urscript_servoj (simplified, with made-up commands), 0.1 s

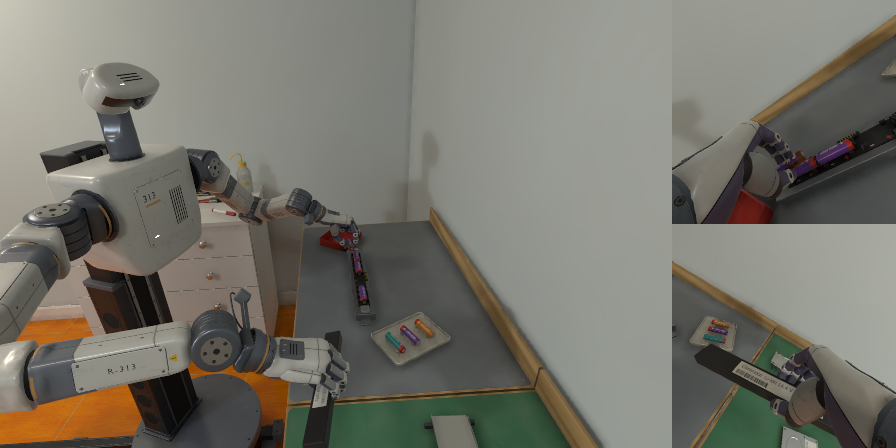R joints 78 62 -87 101 71 -31 28, 627 -233 157, 19 26 -95, 90 34 27, 27, tips 15 26 124, 22 69 126, 4 68 125, -13 67 122, -28 66 109. L joints -2 43 -3 129 6 -79 52, 493 365 89, 27 9 -96, -86 -42 -28, 12, tips 16 -33 124, 23 -60 126, 5 -59 125, -10 -42 56, -22 -42 51. Torso joints 680. Camera 818 -658 693, -30 84 -44, 95 32 -5
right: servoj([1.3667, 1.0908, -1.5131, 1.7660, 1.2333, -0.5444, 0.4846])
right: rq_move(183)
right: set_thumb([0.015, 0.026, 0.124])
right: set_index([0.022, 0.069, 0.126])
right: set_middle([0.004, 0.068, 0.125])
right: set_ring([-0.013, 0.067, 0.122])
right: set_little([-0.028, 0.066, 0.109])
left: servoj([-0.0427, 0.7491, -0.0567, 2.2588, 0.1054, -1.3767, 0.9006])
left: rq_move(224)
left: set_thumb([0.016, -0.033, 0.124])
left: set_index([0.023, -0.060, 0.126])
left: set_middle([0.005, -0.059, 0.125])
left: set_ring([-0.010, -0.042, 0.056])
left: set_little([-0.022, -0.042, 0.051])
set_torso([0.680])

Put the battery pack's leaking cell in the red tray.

right: servoj([1.3671, 1.0908, -1.5131, 1.7664, 1.2325, -0.5455, 0.4853])
right: rq_move(222)
right: set_thumb([0.016, 0.071, 0.101])
right: set_index([0.020, 0.042, 0.115])
right: set_middle([0.005, 0.055, 0.120])
right: set_ring([-0.012, 0.060, 0.120])
right: set_little([-0.027, 0.063, 0.108])
left: servoj([-0.2379, 0.8196, 0.1380, 2.2745, 0.1732, -1.2895, 0.8967])
left: rq_move(255)
left: set_thumb([0.019, -0.077, 0.098])
left: set_index([0.020, -0.035, 0.114])
left: set_middle([0.005, -0.038, 0.113])
left: set_ring([-0.010, -0.043, 0.056])
left: set_little([-0.021, -0.042, 0.051])
